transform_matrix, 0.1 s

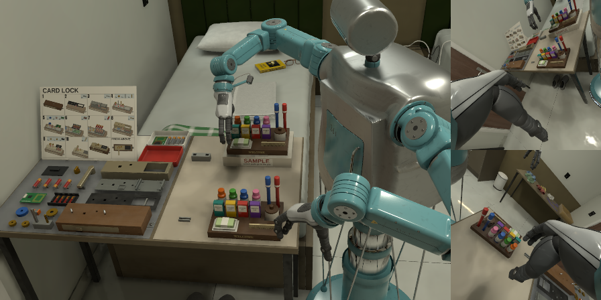R 376 -299 1041, 0 1 -100, 46 89 1, 70, tips 15 5 125, 24 89 125, 6 89 126. L 395 305 1102, 1 0 -100, -47 88 -1, 96, tips 15 12 123, 21 -106 124, 4 -106 125. Base. Camera 728 971 1854, -21 -80 -55, -95 31 -9
right matrix: -0.885 0.465 0.003 0.376 0.465 0.885 0.005 -0.299 0.000 0.006 -1.000 1.041; gripper: 0.070; thumb: 0.015 0.005 0.125; index: 0.024 0.089 0.125; middle: 0.006 0.089 0.126
left matrix: -0.883 -0.470 0.006 0.395 -0.470 0.883 -0.004 0.305 -0.003 -0.007 -1.000 1.102; gripper: 0.096; thumb: 0.015 0.012 0.123; index: 0.021 -0.106 0.124; middle: 0.004 -0.106 0.125
base: 0.000 0.000 0.000

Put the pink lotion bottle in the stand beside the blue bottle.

right matrix: -0.885 0.465 0.000 0.378 0.465 0.885 0.001 -0.305 0.001 0.001 -1.000 1.044
left matrix: -0.883 -0.470 0.006 0.396 -0.470 0.883 -0.004 0.305 -0.003 -0.006 -1.000 1.102
